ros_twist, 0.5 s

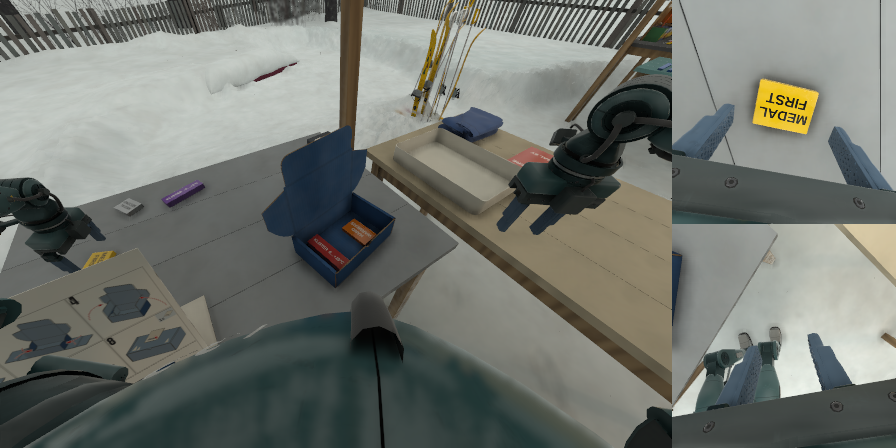R 422 -298 244, 1 0 -100, 1 -100 0, 50. L 355 711 57, -3 14 -99, 96 29 1, 100. Base. Head 7 49. Camera 107 10 561, 65 8 -75, 13 -99 0

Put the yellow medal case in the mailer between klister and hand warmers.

right_twist: {linear: {x: 0.000, y: 0.000, z: 0.000}, angular: {x: 0.00, y: 0.00, z: 0.00}}
right_gripper: {position: 0.050}
left_twist: {linear: {x: -0.006, y: 0.012, z: -0.081}, angular: {x: 0.00, y: 0.00, z: 0.00}}
left_gripper: {position: 0.100}
cmd_vel: {linear: {x: 0.000, y: 0.000}, angular: {z: 0.000}}
head: {pan: 0.00, tilt: 0.00}
